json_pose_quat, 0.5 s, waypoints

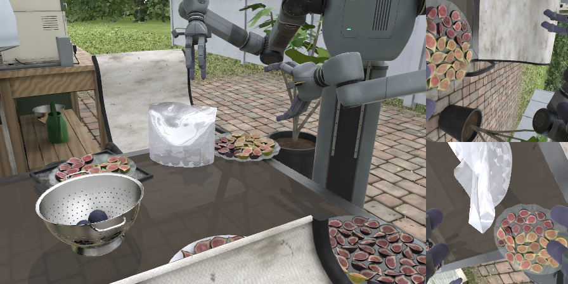R 196 -576 310, 44 12 -89, -86 -22 -45, 116, tips 22 -68 176, 22 68 176, -22 68 176, -22 -68 176. L 295 -258 268, -58 -69 -42, -27 -32 91, 145, tips 22 82 176, 22 -82 176, -22 -82 176, -22 82 176. Camera 1460 -146 547, -89 -26 -37, -28 96 0
{"right": {"position": [0.196, -0.576, 0.310], "rotation": [0.189, -0.767, 0.597, -0.138], "gripper": 0.116, "thumb": [0.022, -0.068, 0.176], "index": [0.022, 0.068, 0.176], "middle": [-0.022, 0.068, 0.176], "ring": [-0.022, -0.068, 0.176]}, "left": {"position": [0.295, -0.258, 0.268], "rotation": [0.505, 0.792, -0.288, -0.185], "gripper": 0.145, "thumb": [0.022, 0.082, 0.176], "index": [0.022, -0.082, 0.176], "middle": [-0.022, -0.082, 0.176], "ring": [-0.022, 0.082, 0.176]}}

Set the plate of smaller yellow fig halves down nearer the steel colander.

{"right": {"position": [0.127, -0.527, 0.231], "rotation": [0.262, -0.836, 0.462, -0.136], "gripper": 0.117, "thumb": [0.022, -0.068, 0.177], "middle": [-0.022, 0.069, 0.176]}, "left": {"position": [0.290, -0.258, 0.250], "rotation": [0.508, 0.796, -0.278, -0.178], "index": [0.022, -0.081, 0.176], "middle": [-0.022, -0.081, 0.176]}}
